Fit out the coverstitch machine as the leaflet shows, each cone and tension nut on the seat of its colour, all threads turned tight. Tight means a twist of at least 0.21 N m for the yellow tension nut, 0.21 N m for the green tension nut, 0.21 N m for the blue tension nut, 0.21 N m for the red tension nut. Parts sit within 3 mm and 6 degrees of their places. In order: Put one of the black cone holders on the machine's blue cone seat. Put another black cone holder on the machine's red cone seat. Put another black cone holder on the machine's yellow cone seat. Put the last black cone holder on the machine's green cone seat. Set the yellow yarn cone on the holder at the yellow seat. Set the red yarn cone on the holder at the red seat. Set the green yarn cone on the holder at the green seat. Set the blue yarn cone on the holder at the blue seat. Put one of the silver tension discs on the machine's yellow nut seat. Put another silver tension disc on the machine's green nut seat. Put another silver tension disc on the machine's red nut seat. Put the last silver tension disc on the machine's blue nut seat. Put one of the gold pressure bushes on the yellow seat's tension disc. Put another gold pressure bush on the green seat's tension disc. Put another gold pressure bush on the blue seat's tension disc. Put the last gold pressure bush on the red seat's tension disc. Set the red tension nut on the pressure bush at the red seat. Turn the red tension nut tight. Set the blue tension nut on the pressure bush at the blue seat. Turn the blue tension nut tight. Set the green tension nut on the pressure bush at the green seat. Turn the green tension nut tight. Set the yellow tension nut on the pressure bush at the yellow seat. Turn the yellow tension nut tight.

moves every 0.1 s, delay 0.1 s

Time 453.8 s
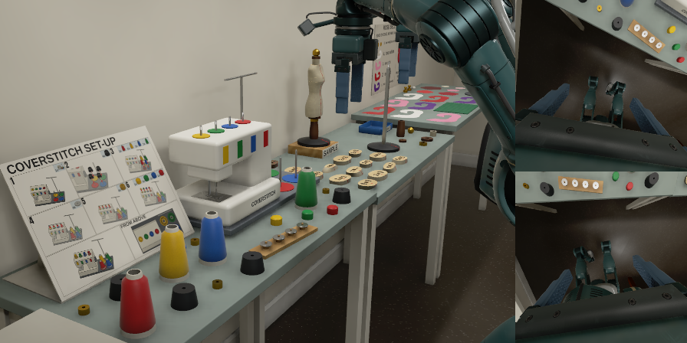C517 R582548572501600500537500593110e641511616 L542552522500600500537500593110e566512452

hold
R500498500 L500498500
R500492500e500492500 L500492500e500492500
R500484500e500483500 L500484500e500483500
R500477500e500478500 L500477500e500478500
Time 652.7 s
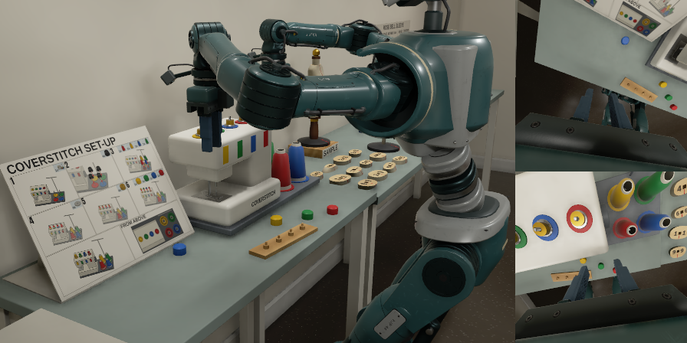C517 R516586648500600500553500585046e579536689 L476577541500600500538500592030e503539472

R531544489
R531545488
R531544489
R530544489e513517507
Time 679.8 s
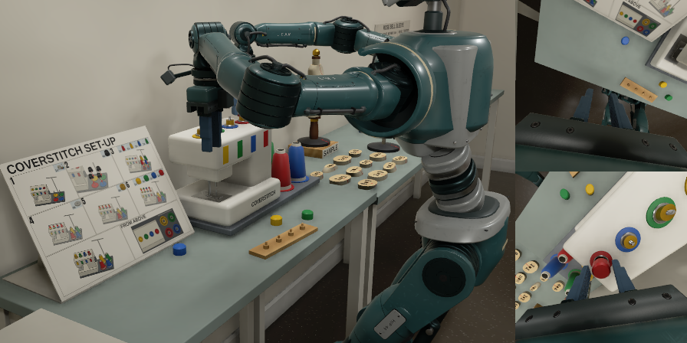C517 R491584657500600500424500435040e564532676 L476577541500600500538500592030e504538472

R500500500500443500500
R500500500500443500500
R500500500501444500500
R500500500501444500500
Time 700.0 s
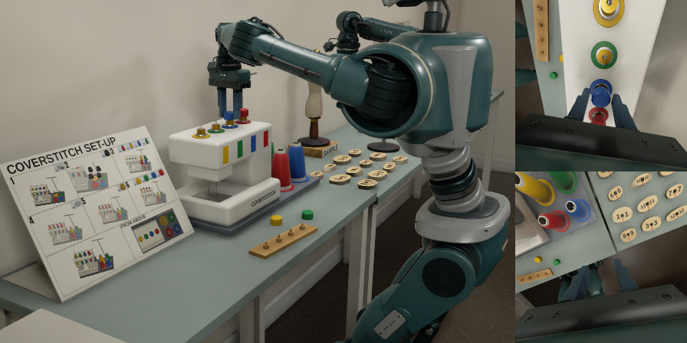C517 R567578684500600500567500574046e639541698 L482584644500600500412500547040e497527570

L501499500500444500500
L500499500500443500500
L499500500500443500500
L500500500500442500500
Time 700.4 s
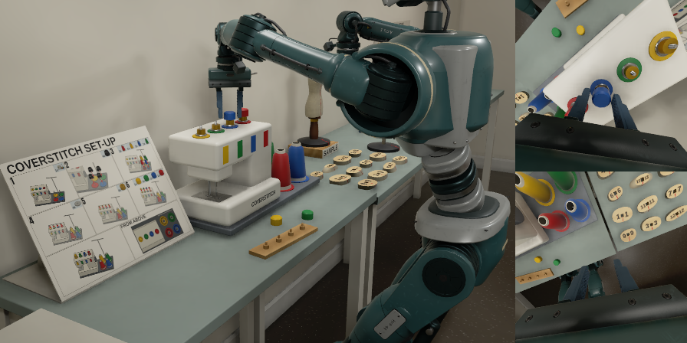C517 R567578684500600500567500574046e639541698 L482584644500600500406500467040e499524571

L500500499500443501500
L500500500500444501500
L500500500500444500500
L500499500501444500500
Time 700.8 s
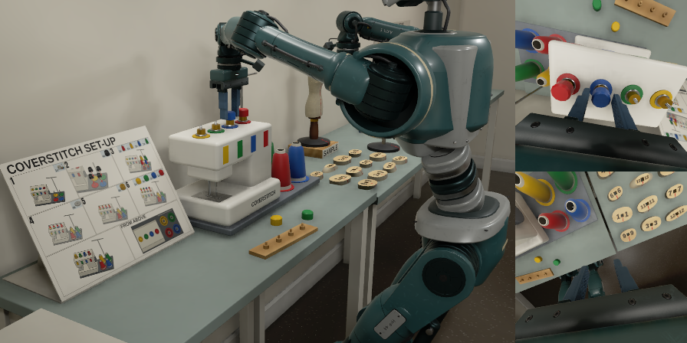C517 R567578684500600500567500574046e639541698 L482584644500600500460500408040e499522571

L499499499501443500500e504490501
L500499499500443500500
L500500500500443500500
L500500501500443500500
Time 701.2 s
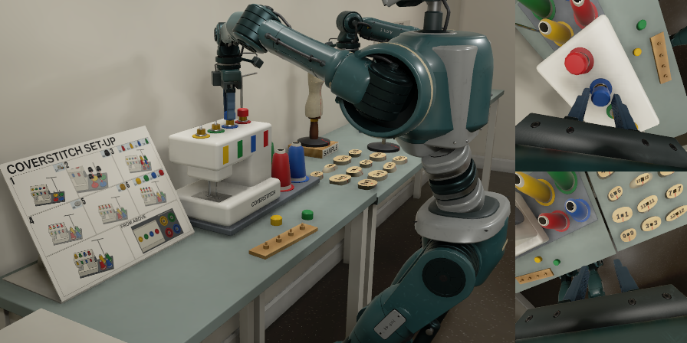C517 R567578684500600500567500574046e639541698 L483583644500600500540500409040e501519571

L500500500500443500500
L500499500500443500500
L500500499500446500500
L500500500500466500500
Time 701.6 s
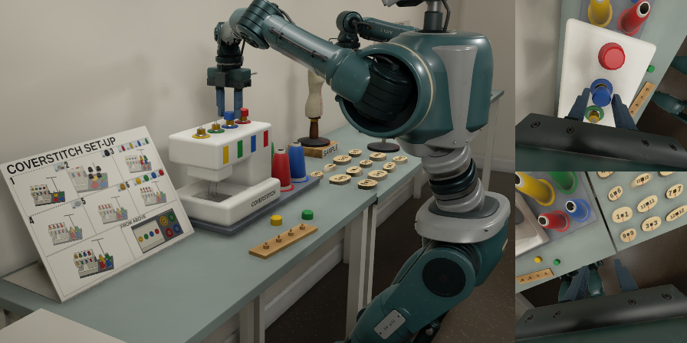C517 R567578684500600500567500574046e639541698 L482583644500600500594500467040e503517572

L500500500
L500500500500498500500
L500500500500500500460
hold
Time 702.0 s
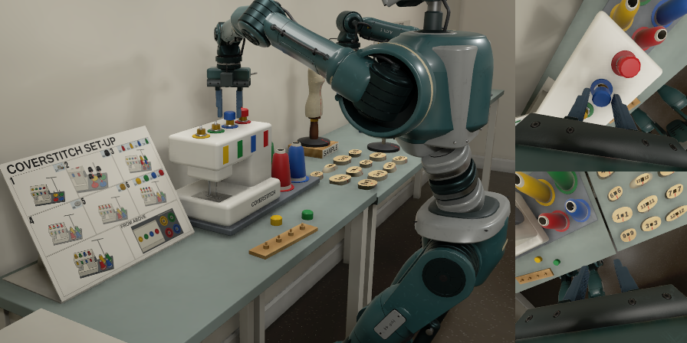C517 R567578684500600500567500574046e639541698 L483583644500600500599500488040e503516572

hold
L499500500
L499500500500504500500
L499500500500523500500
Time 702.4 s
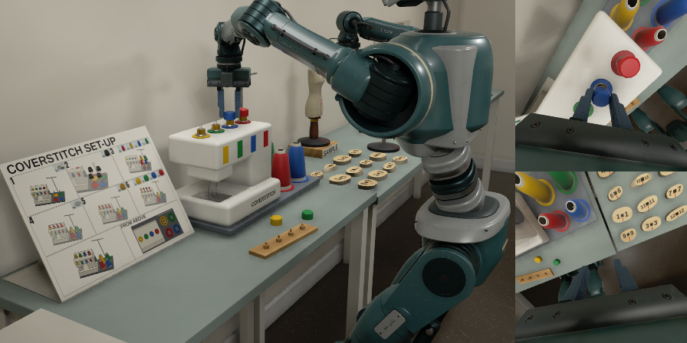C517 R567578684500600500567500574046e639541698 L483583644500600500599500487031e503516572

L499500500500544500500
L499500500500555500500
L500500500500557500500
L500500500500557500500
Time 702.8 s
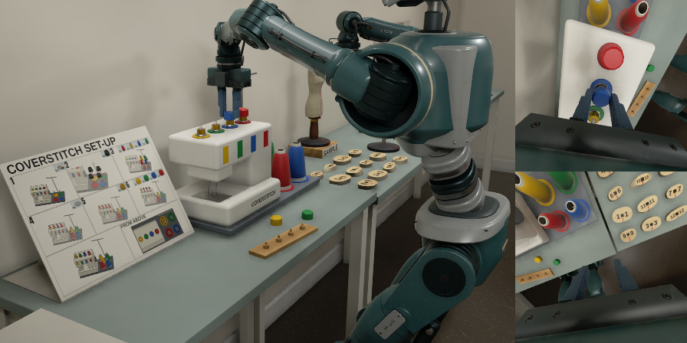C517 R567578684500600500567500574046e639541698 L483583644500600500580500439031e502518572

L500500500500557500500
L500500500500557500500
L500500500500557500500
L500500500500558500500e498503500
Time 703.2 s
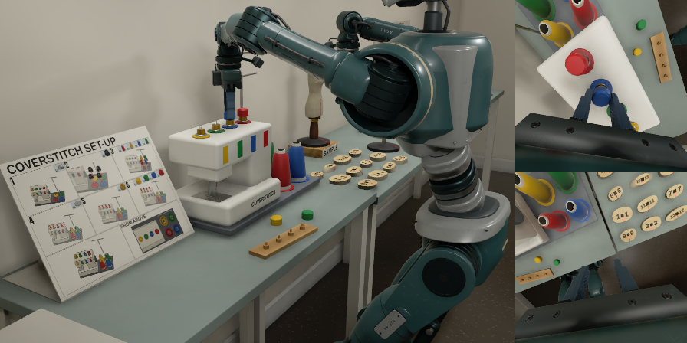C517 R567578684500600500567500574046e639541698 L482583644500600500499500400031e499522571

L500500500500557500500
L500500500499557500500
L500500500499557500500
L500500500500558500500
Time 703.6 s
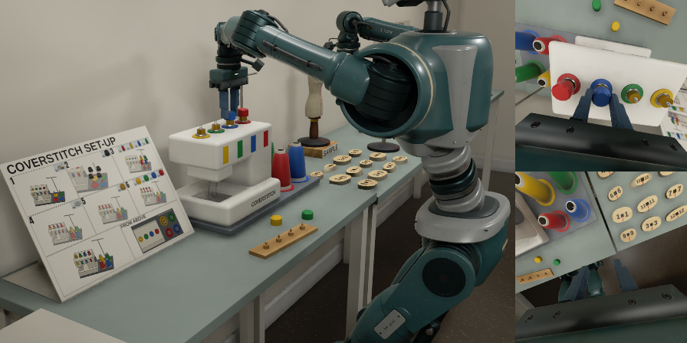C517 R567578684500600500567500574046e639541698 L482583644500600500426500433031e499524571

L500500500500558500500
L500500500500557500500
L500500500500557500500
L500500500500558501500
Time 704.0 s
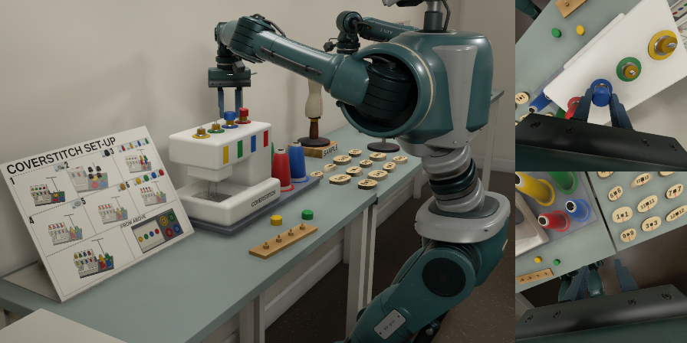C517 R567578684500600500567500574046e639541698 L482583644500600500400500509031e497526570

L500500500500558501500e499501500
L500500500500557500500
L500500500500557500500
L500500500500557501500
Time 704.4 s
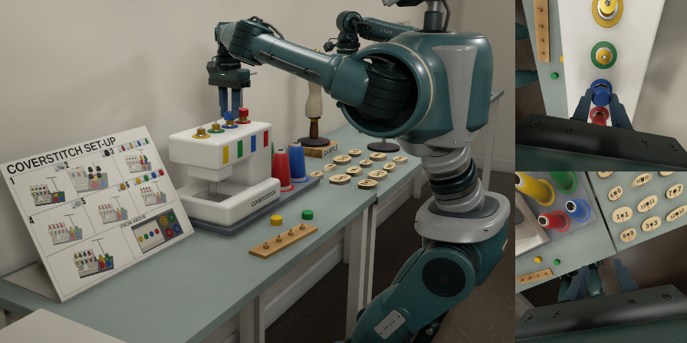C517 R567578684500600500567500574046e639541698 L483583644500600500432500573031e497527570

L500500500500557501500
L500500500500557500500
L500500500500557500500
L500500500500557500500
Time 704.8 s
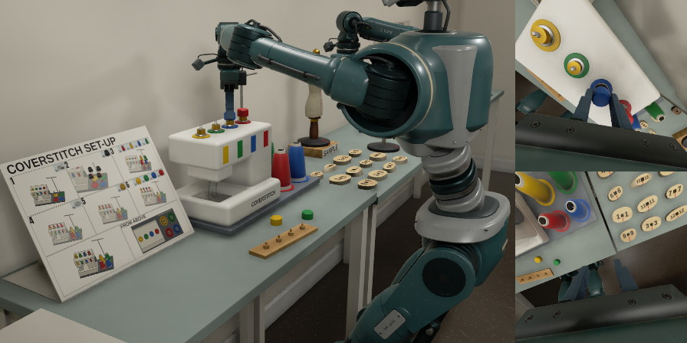C517 R567578684500600500567500574046e639541698 L482583644500600500518500598031e496529570

L500500501499558500500e502499501
L500500501499557500500
L500500501500554500500
L500500501500535500500
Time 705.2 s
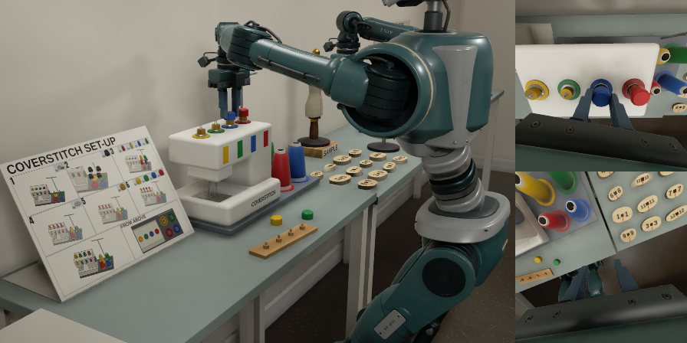C517 R567578684500600500567500574046e639541698 L482584644500600500584500554031e496530570

hold
hold
hold
L500500501500500500510
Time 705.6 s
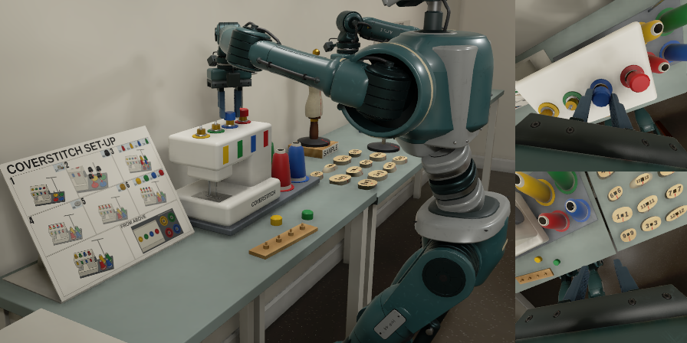C517 R567578684500600500567500574046e639541698 L482584644500600500594500535031e496530570

L500500501500500501509
hold
hold
L500500500500487500500
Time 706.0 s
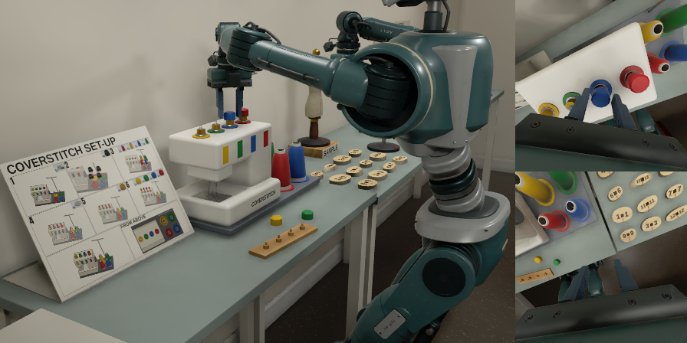C517 R567578684500600500567500574046e639541698 L482584644499600500594500535040e496530570

L500500500500465500500
L500500500500449500500
L500500500500443500500
L500500500500443500500
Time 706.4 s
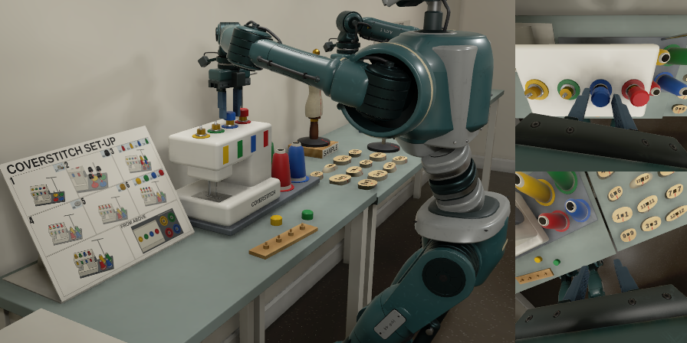C517 R567578684500600500567500574046e639541698 L482584644500600500563500577040e496530570

L500500500501443500500
L500500500501443500500
L500500499500443500500
L500500500500443500500
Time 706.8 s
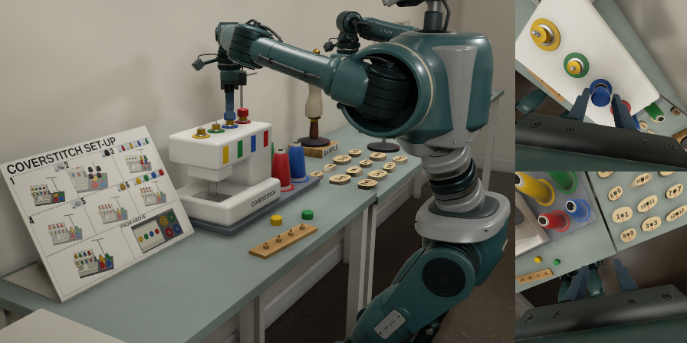C517 R567578684500600500567500574046e639541698 L482584644500600500476500597040e497528570

L500500500501443500500
L500500500501443500500e502492499
L500500499500442500500
L500500500500443500500
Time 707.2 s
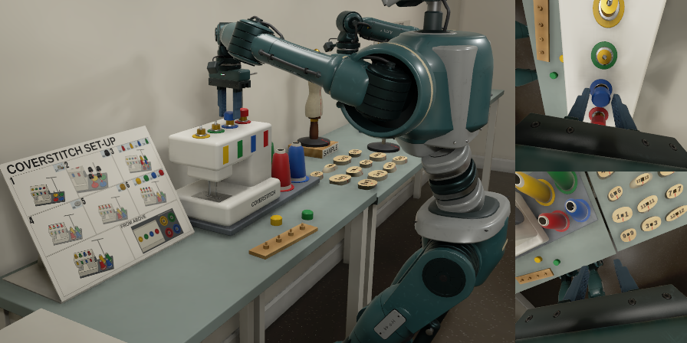C517 R567578684500600500567500574046e639541698 L482584644500600500412500547040e498526570

L500500500500443500500
L500500500500443500500
L500500500500443500500
L500500500500444501500
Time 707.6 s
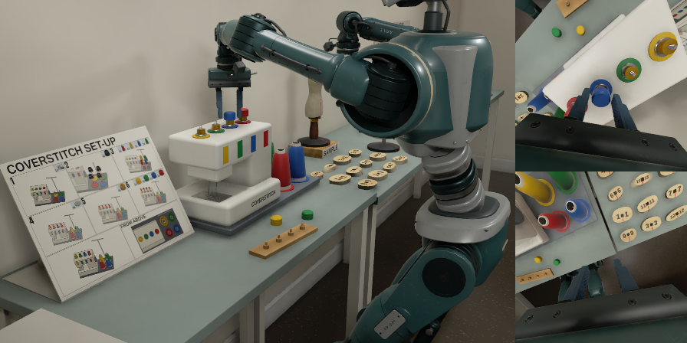C517 R567578684500600500567500574046e639541698 L482584644500600500403500477040e498525571

L500500500500443501500
L500500500501443500500
L500500500501443500500
L499500499500443500500
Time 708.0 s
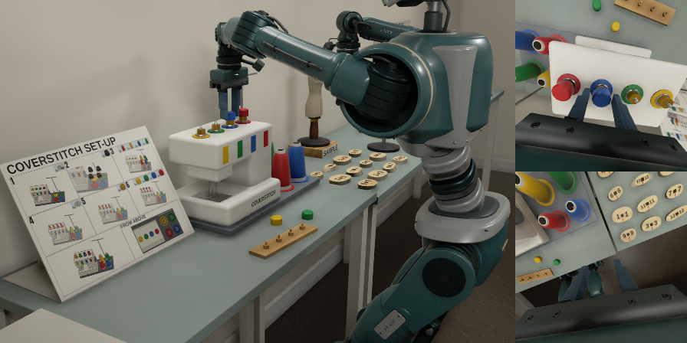C517 R567578684500600500567500574046e639541698 L482584644500600500460500408040e499522571

L500500500500443500500
L500500500500442500500
L500500500500442500500e506491502
L500500500500443500500
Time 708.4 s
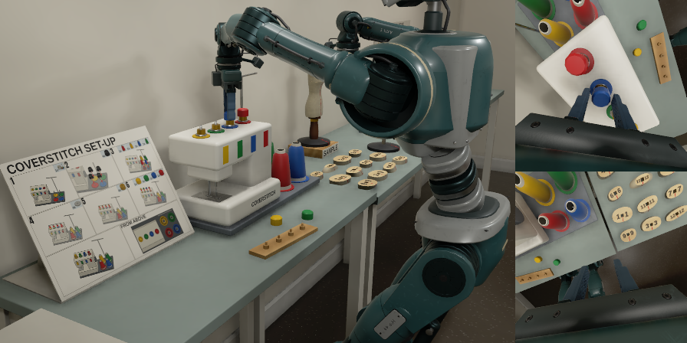C517 R567578684500600500567500574046e639541698 L482584644500600500541500409040e501520571

L500499500500443500500
L500500500500443500500
L499500500500443500500
L500500500500455500500
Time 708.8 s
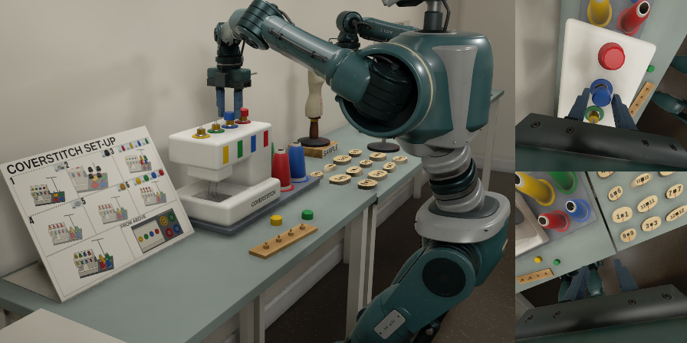C517 R567578684500600500567500574046e639541698 L482583644500600500595500468040e503517572

L500500500500477500500
hold
hold
L500500499500500500460
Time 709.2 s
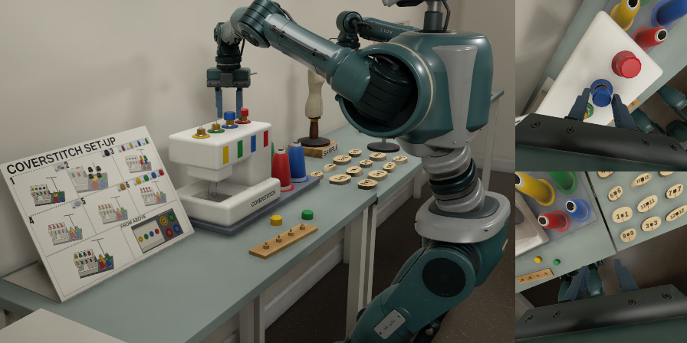C517 R567578684500600500567500574046e639541698 L482583644500600500599500488040e503517572

hold
L500500500
hold
L499500500500513501500
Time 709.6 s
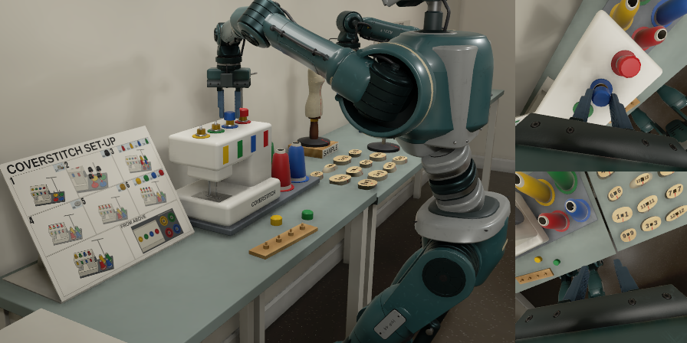C517 R567578684500600500567500574046e639541698 L483584644500600500599500488031e503517572

L499500500500535500500
L499500500500551500500
L500500500500556500500
L500500500500556500500
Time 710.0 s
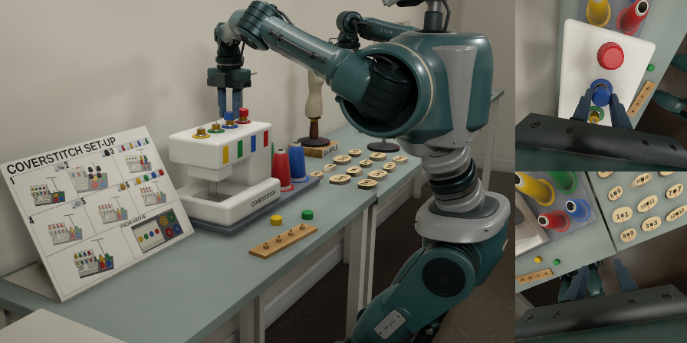C517 R567578684500600500567500574046e639541698 L482584644500600500573500432031e501519571

L500500500500557500500
L500500500500557500500
L501500500500557500500
L501500500500557500500e498503500
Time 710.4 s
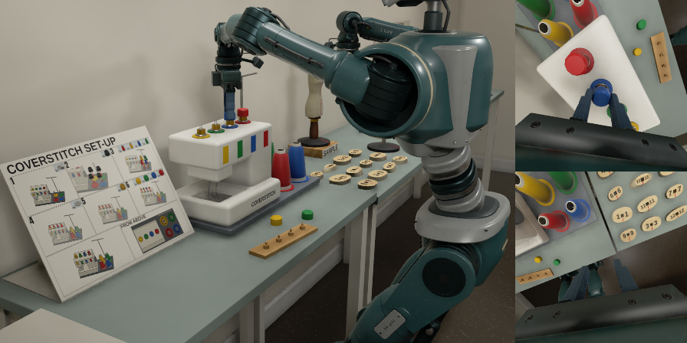C517 R567578684500600500567500574046e639541698 L482584644500600500500500400031e499522571

L501500500500558500500
L501500500500557500500
L501500499499557500500
L501500499499557500500
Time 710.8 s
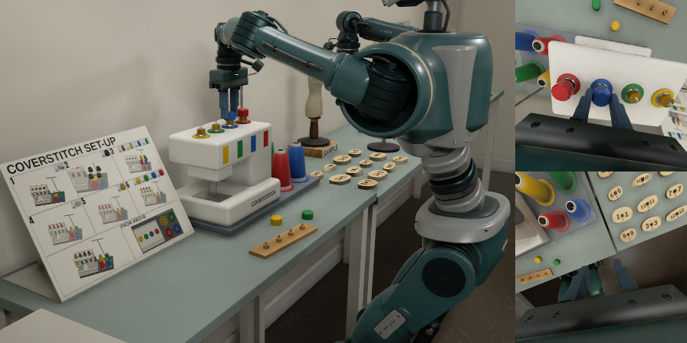C517 R567578684500600500567500574046e639541698 L482584644500600500426500433031e499524570

L501500499499557500500
L501500499499557500500
L500500499499557500500
L500500499499557500500e500502500
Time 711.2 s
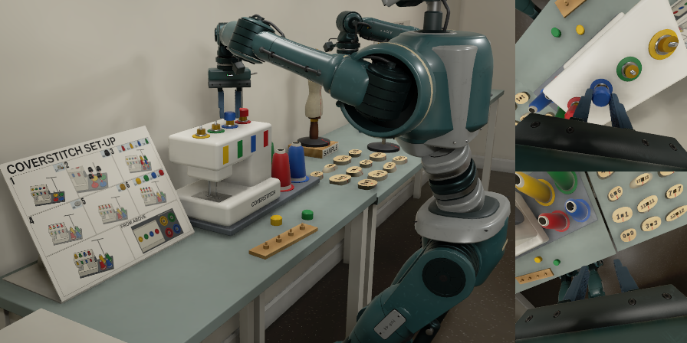C517 R567578684500600500567500574046e639541698 L482584644500600500400500509031e497526570

L500500499500558500500
L500500499500557500500
L500500499500556501500
L500500500500557501500
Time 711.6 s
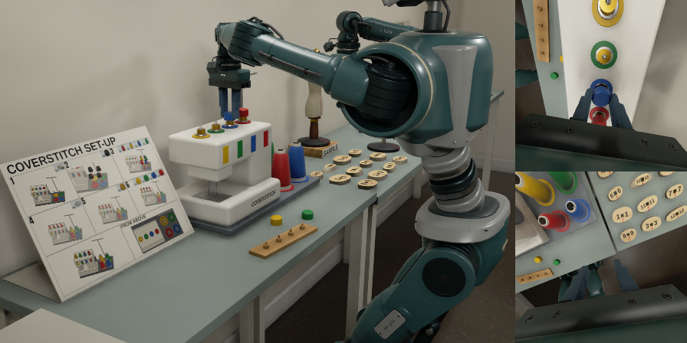C517 R567578684500600500567500574046e639541698 L483584644500600500432500573031e497527570

L499500500500557500500
L499500500500558500500
L499500500500557500500
L499500500500556500500
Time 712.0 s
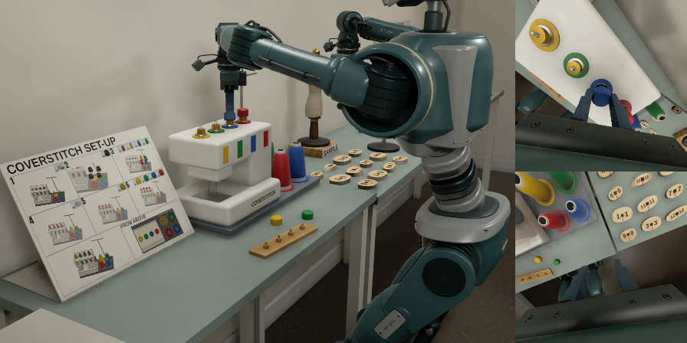C517 R567578684500600500567500574046e639541698 L483584644500600500518500598031e496530570

L499500501500557500500e501500501
L499499501500557500500
L500499501500557501500
L500499501500545501500
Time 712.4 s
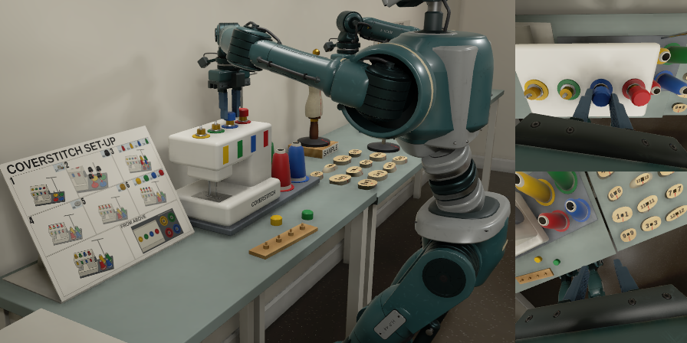C517 R567578684500600500567500574046e639541698 L482584644500600500584500554031e496530570

L500499501500523501500
hold
hold
L500499501500500501510
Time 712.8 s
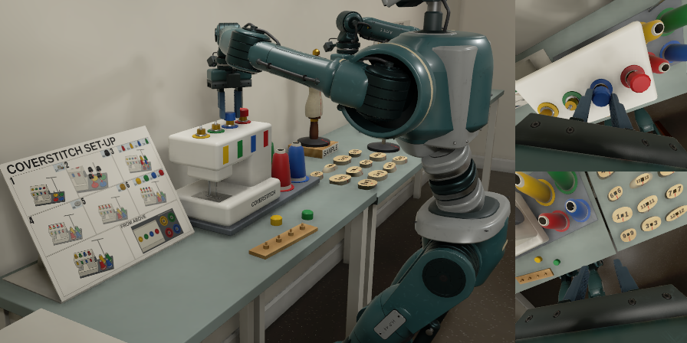C517 R567578684500600500567500574046e639541698 L482584644500600500593500536031e496531570

L500499501500500501509
hold
hold
L500500500500496500500
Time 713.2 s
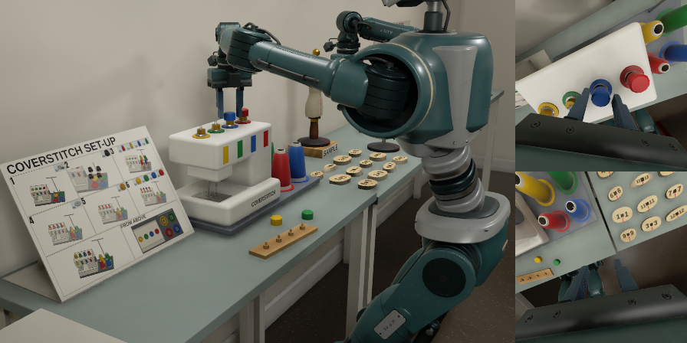C517 R567578684500600500567500574046e639541698 L482584644500600500593500536041e496531570

L500500500500477500500
L500500500500457500500
L500500500500446500500
L500501500500444500500
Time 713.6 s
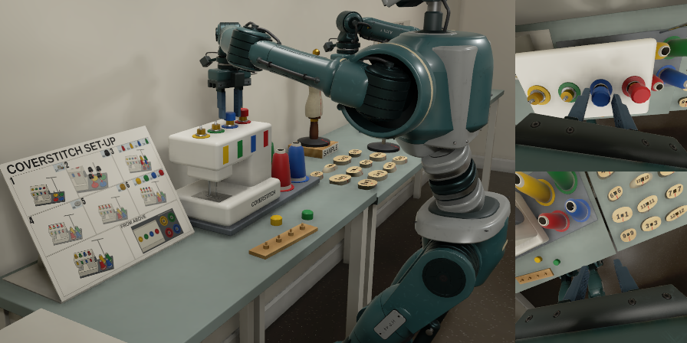C517 R567578684500600500567500574046e639541698 L482584644500600500564500577040e496530570

L500501500501444500500
L500500500501444500500
L500500500500443500500
L500500500500443500500e502495501
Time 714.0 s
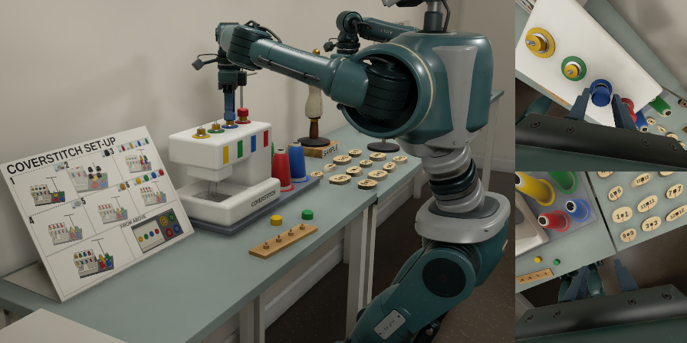C517 R567578684500600500567500574046e639541698 L482584644500600500487500599040e497529570

L500500500500444500500
L500499500501445500500
L500500500501444500500
L500500500500444500500
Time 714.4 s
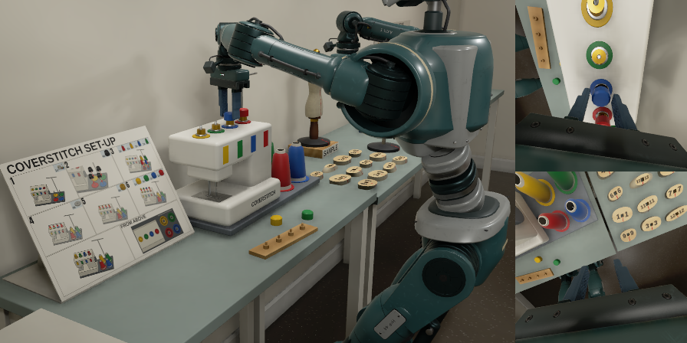C517 R567578684500600500567500574046e639541698 L482584644500600500419500559040e497527570

L500500499500443500500
L500500500500443500500e503493500
L500500500500443500500
L500500500500444500500
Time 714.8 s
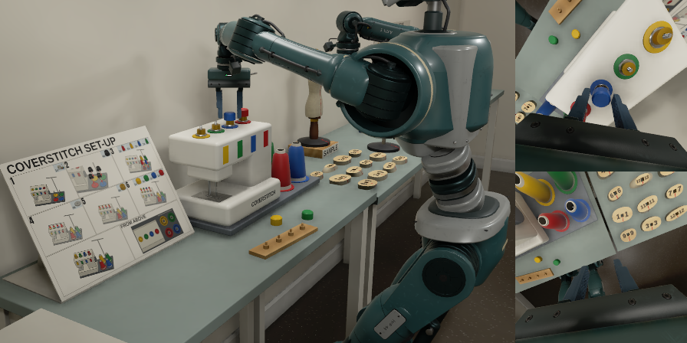C517 R567578684500600500567500574046e639541698 L482584644500600500402500481040e498525570

L500501500500444500500
L500500500500444501500
L500500500500444501500
L500500500501443500500
